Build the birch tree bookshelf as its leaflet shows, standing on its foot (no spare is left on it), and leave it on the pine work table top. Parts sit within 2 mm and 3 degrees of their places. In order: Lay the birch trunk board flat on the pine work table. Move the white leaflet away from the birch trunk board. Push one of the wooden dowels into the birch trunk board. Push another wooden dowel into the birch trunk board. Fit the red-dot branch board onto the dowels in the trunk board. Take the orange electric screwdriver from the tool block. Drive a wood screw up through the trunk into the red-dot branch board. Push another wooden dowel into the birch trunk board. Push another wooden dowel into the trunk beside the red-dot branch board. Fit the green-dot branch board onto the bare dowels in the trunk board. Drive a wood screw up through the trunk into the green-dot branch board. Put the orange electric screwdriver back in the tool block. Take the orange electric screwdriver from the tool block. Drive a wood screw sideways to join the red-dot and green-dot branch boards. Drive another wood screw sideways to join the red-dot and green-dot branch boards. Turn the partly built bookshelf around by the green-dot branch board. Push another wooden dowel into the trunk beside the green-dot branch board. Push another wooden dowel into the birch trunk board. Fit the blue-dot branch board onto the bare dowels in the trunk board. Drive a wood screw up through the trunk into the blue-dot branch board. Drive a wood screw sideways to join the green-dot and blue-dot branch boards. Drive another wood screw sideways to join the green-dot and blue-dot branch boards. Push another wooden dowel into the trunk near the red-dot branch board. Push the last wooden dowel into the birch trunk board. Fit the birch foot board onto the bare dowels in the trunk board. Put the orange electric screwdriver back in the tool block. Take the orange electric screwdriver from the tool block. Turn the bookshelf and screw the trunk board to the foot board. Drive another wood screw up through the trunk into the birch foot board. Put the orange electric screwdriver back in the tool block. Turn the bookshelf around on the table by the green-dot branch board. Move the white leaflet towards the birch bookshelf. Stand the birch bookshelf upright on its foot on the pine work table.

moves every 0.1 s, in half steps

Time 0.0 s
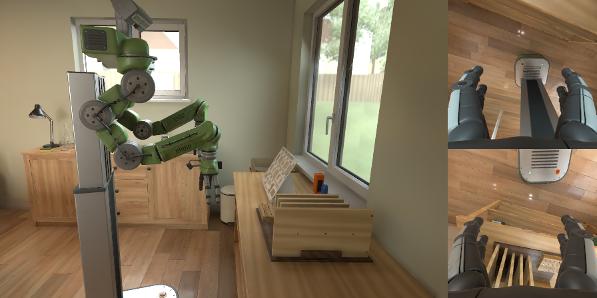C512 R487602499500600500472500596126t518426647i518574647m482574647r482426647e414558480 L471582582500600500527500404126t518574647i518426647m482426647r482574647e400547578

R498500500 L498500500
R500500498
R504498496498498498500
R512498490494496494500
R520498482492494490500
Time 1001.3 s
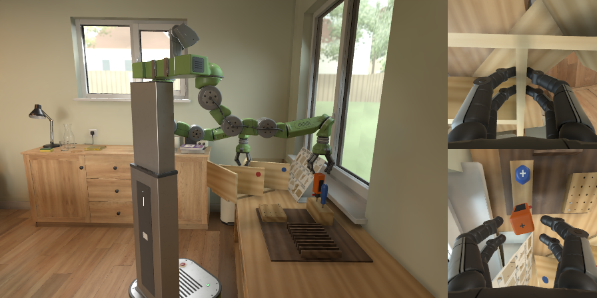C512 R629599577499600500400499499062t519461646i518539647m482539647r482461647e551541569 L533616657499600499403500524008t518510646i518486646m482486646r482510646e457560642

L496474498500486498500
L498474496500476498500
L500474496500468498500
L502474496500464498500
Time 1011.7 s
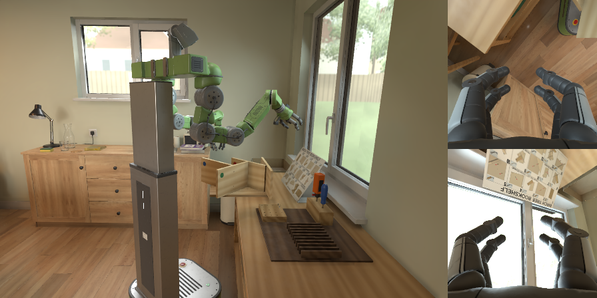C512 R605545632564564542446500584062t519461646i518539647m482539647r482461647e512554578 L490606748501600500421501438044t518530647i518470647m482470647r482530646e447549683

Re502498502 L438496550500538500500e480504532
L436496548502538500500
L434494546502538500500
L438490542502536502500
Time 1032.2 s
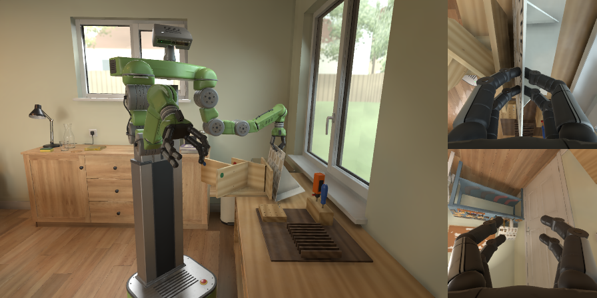C512 R478546423543564436583500556062t519461646i518539647m482539647r482461647e422554515 L593590668499600500600501500000t518504644i518491645m482492645r482505645e525551638

L554506500
L554506498
L556508498
L556512498
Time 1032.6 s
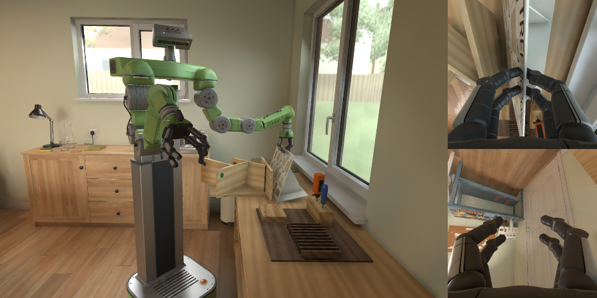C512 R477546423543564436583500556062t519461646i518539647m482539647r482461647e422554515 L603592668499600500600501500000t518505645i518492645m482492645r482505646e534547640

L554514498
L552516498
L548518498i500529481m500528482
L540516500
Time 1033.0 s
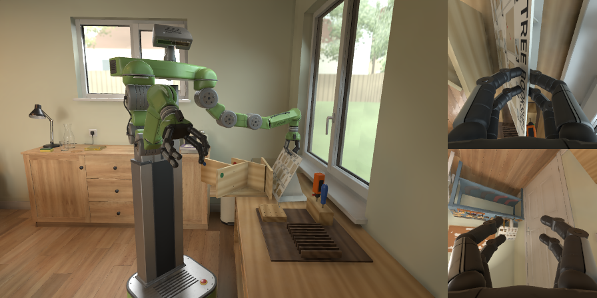C512 R477546423543564436583500556062t519461646i518539647m482539647r482461647e422554515 L616597668498600500600502500000t518507646i518492645m482492645r482507646e544541641

L528512498
L518506498t500481489i500528482m500527483r500472483
L508502498
hold
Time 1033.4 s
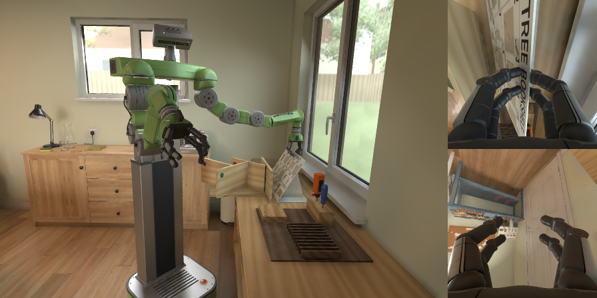C512 R477546423543564436583500556062t519461646i518539647m482539647r482461647e422554515 L619599668498600500600502500000t518507646i518492645m482492645r482507647e548537642

L498498500500502494500
hold
hold
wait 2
L500500502
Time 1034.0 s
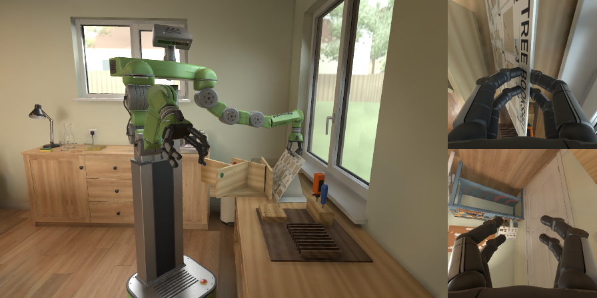C512 R477546423543564436583500556062t519461646i518539647m482539647r482461647e422554515 L619599668499600500600501499000t518507646i518492645m482492645r482507647e547538642

L502502502
Lt500480488i500527483m500526484r500471482
L500500502500500496500
hold
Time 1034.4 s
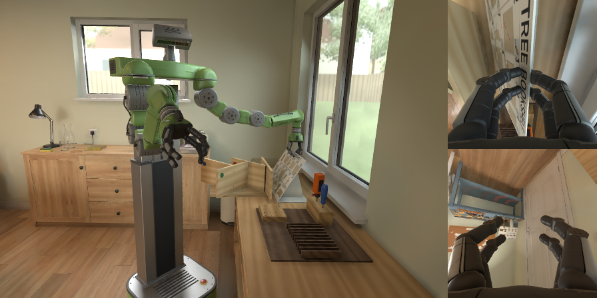C512 R477546423543564436583500556062t519461646i518539647m482539647r482461647e422554515 L620599668499600500600501499000t518508646i518492645m482492645r482507647e548537642

Lt500480489i500526484m500525485r500472483
L498500500500500498500t500490495i500513493m500513494r500486493
Lt500501500i500501500m500501500r500500501
Li500499500m500499500r500501500
Lt500502500i500498500m500498500r500502500
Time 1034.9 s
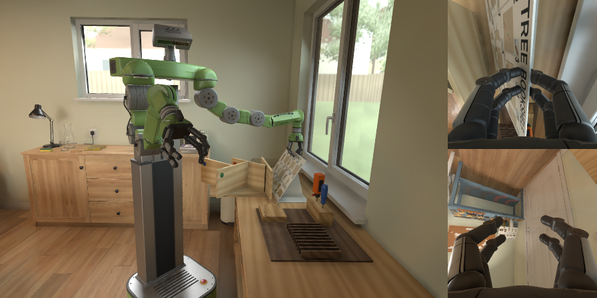C512 R477546423543564436583500556062t519461646i518539647m482539647r482461647e422554515 L620599668499600500600501500002t518509646i518491645m482491645r482509648e548537642

Lt500502500i500498500m500498500r500502499
Lt500503500i500496500m500497500r500503499
Lt500509500i500488501m500489501r500511499
L498498500t500514500i500481501m500480501r500516500
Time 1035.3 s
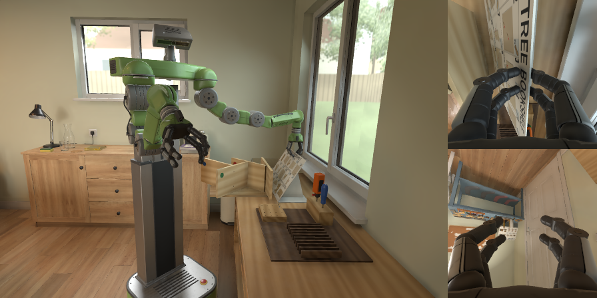C512 R477546423543564436583500556062t519461646i518539647m482539647r482461647e422554515 L620599668499600500600501500011t518513646i518487645m482488645r482512646e547537642

Lt500517500i500481501m500481501r500518500
Li500489501m500488501
hold
Lm500499500
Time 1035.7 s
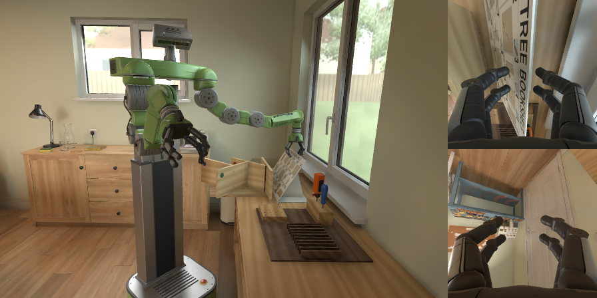C512 R477546423543564436583500556062t519461646i518539647m482539647r482461647e422554515 L620599668500600500600500499044t518529646i518470646m482470647r482529647e547537642

L496490500
L496480500
L496468500
L496462500
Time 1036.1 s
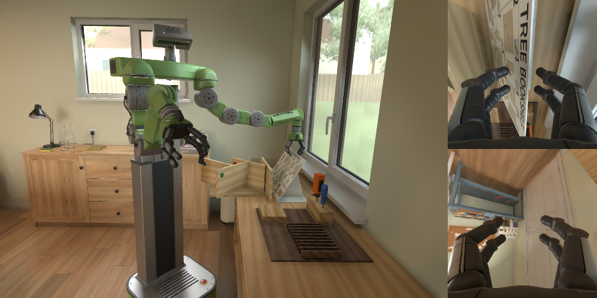C512 R477546423543564436583500556062t519461646i518539647m482539647r482461647e422554515 L620596668500600500600500499044t518530646i518470646m482470646r482530646e547536642

L496458500
L496460500
L496468500
L498476500
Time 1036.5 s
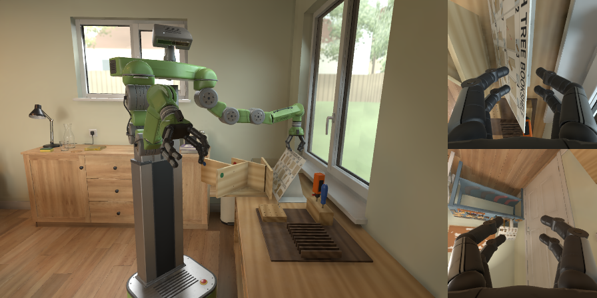C512 R477546423543564436583500556062t519461646i518539647m482539647r482461647e422554515 L620588668500600500600500500044t518530646i518470646m482470646r482530646e548533642

L496486500
hold
hold
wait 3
L494496498
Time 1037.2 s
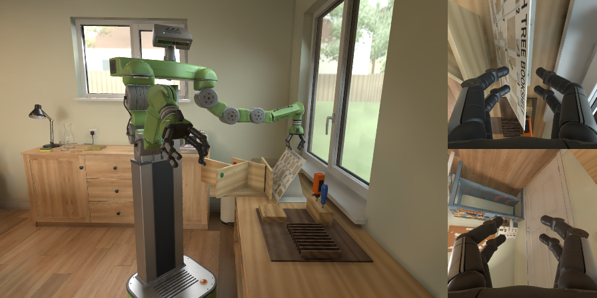C512 R477546423543564436583500556062t519461646i518539647m482539647r482461647e422554515 L620587668500600500600500499044t518530646i518470646m482470646r482530646e548532642

hold
hold
L496498500
hold
L496498494t500497500i500503500m500503500r500497500
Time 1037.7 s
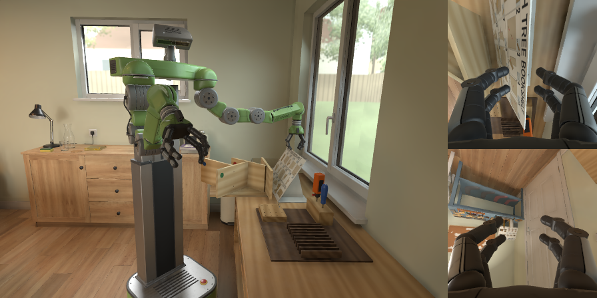C512 R477546423543564436583500556062t519461646i518539647m482539647r482461647e422554515 L620586668500600500600500500044t518530646i518470646m482470646r482530646e548532642

L494498470498502498500t500496500i500505500m500505500r500495500
L492496442494506496500t500496500e484532474
L488496418492508494500t500495499i500507498m500507498r500492498
L488496402492508494500t500485495i500521493m500521493r500479493
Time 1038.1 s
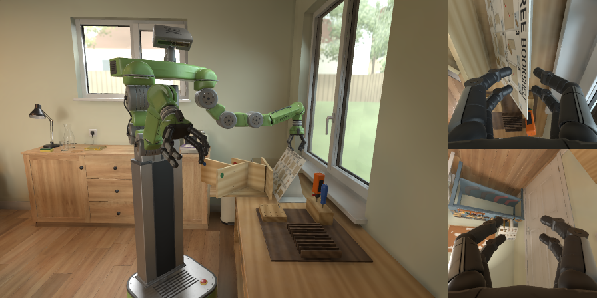C512 R477546423543564436583500556062t519461646i518539647m482539647r482461647e422555515 L619586655503600496600497495032t518524646i518476645m482477646r482523646e545538637

L486494394490510494500t500496499i500506499m500506499r500494499
L484494392488510494500t500503502i500495502m500495502r500505502
L480496392488510494500
L478496394488510494500t500505502
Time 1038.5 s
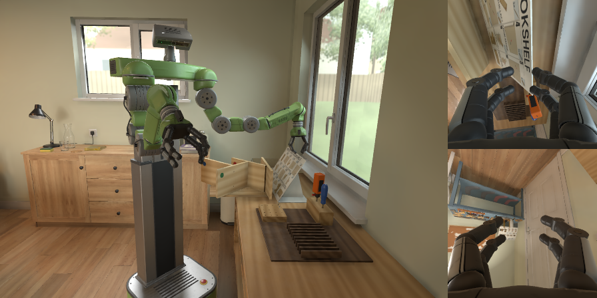C512 R477546423543564436583500556062t519461646i518539647m482539647r482461647e422555515 L616585632508599489599491489032t518524647i518477646m482477646r482523646e539544627

L476496394490510494500i500497501
L474496394490510494500
L472496392488510492500
L470494394488512492500
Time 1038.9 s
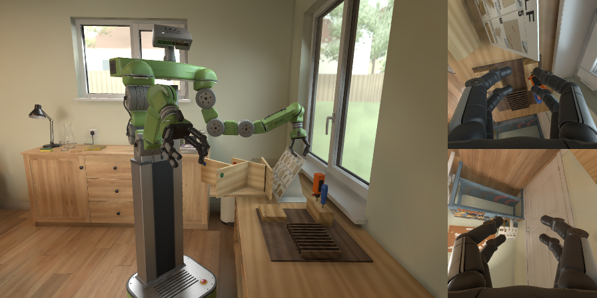C512 R477546423543564436583500556062t519461646i518539647m482539647r482461647e422555515 L611585610513597481597484483034t518525647i518475647m482475646r482525646e531549619

L468496394488512492500
L466496394488510492500
L464496398490510492500
L464496398490512490500
